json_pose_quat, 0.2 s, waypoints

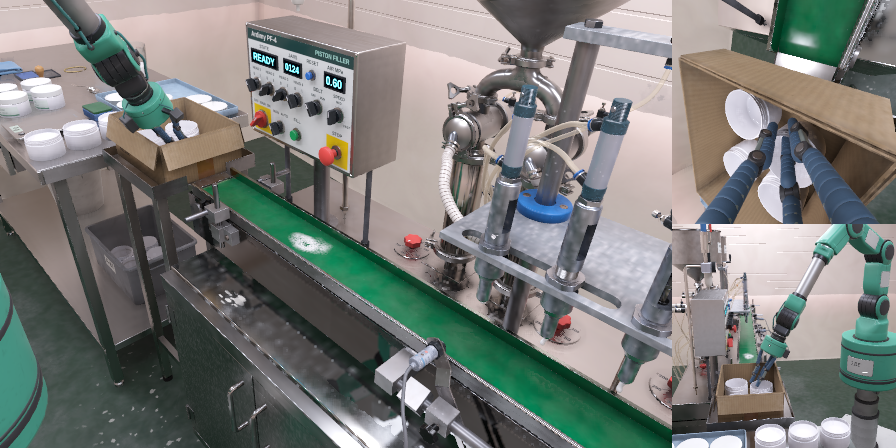R 723 -228 62, 42 -24 -87, -89 -28 -35, 20. Camera -503 -657 622, 85 1 -53, 3 -100 2
{"arm": {"position": [0.723, -0.228, 0.062], "rotation": [0.037, -0.762, 0.597, -0.248], "gripper": 0.020}}

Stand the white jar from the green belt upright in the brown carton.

{"arm": {"position": [0.723, -0.228, 0.093], "rotation": [0.036, -0.762, 0.597, -0.247]}}
